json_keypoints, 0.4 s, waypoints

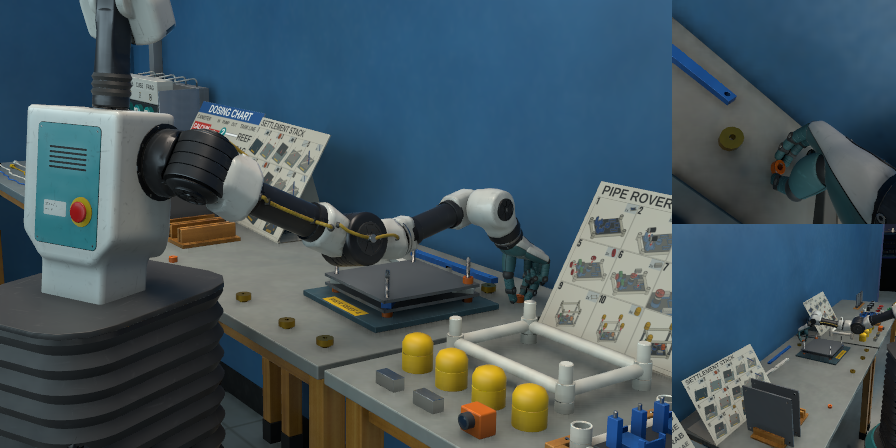R 685 -484 15, 0 0 -100, 92 -39 0, 17, tips 15 28 125, 24 61 125, 7 58 126, -10 40 66, -21 40 59. Base. Camera -1206 -1202 615, 83 51 -22, 52 -85 0
{"arm": {"points": [685.5, -483.5, 134.9, 668.3, -476.7, 15.0, 702.1, -490.8, 14.9], "thumb": [15.1, 27.8, 124.7], "index": [23.7, 60.8, 125.2], "middle": [6.6, 58.0, 125.7], "ring": [-10.2, 40.0, 66.1], "little": [-21.2, 39.5, 59.1]}, "base": [0.0, 0.0, 0.000]}

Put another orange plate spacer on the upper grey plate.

{"arm": {"points": [685.3, -483.3, 132.8, 675.9, -479.7, 12.8, 694.6, -487.6, 12.8], "thumb": [15.6, 35.0, 123.3], "index": [23.5, 58.2, 125.0], "middle": [6.5, 53.5, 124.4], "ring": [-10.3, 40.0, 65.9], "little": [-20.9, 39.6, 59.1]}}
